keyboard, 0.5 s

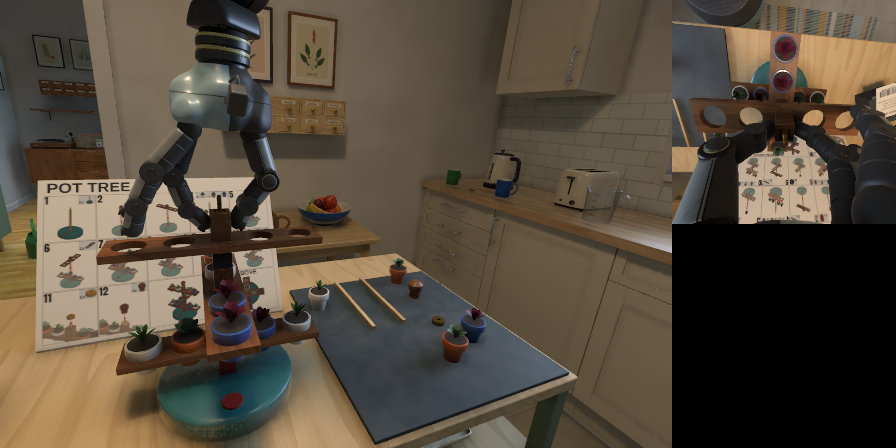R -143 123 421, -6 100 -2, -91 -6 -40, 19, tips 0 -23 175, 30 95 176, 0 20 178, -30 104 173. Camera 399, 2 29 96, 100 -5 0

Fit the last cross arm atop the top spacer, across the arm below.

> r17 k1 z8 thumb 0 -7 1 index 0 2 -1 middle 0 9 1
